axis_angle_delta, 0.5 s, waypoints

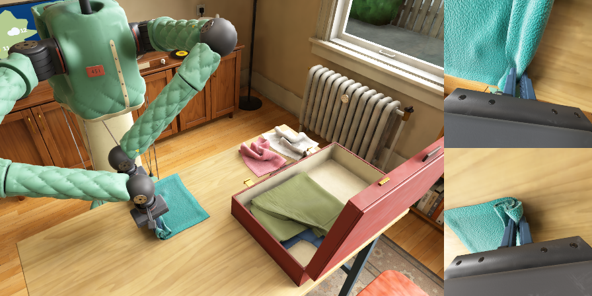R 719 -94 25, 0 13 -99, 0 -99 -13, 9. L 554 -88 25, 0 13 -99, 0 -99 -13, 9. Base. Camera 1415 -301 939, -64 44 -63, 56 83 1

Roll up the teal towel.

right position: 0.0 -0.5 0.8; rotation: -1.00 -0.02 0.02 13.0; gripper: 0.4
left position: -0.1 -0.5 0.6; rotation: -1.00 0.02 -0.03 13.5; gripper: 0.5
base: 0.0 0.0 0.0
